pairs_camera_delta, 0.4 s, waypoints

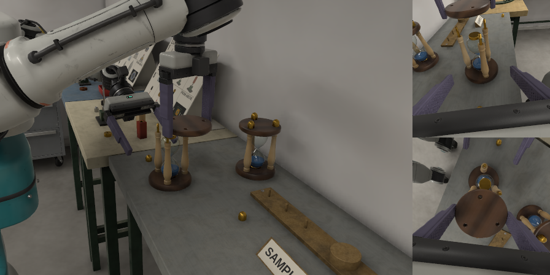R -42 -28 805, -4 93 38, 70 -24 68, 109. L -144 16 937, 52 74 -42, -78 21 -59, 128. Base. Camera 453, 4 -92 -38

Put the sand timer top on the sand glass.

R: position x=-11 y=-4 z=+11 rotation rx=+0.3 ry=-0.1 rz=+0.0 grip=-9 | L: position x=+0 y=+0 z=+0 | base forward=+0 left=+0 turn_left=+0.0
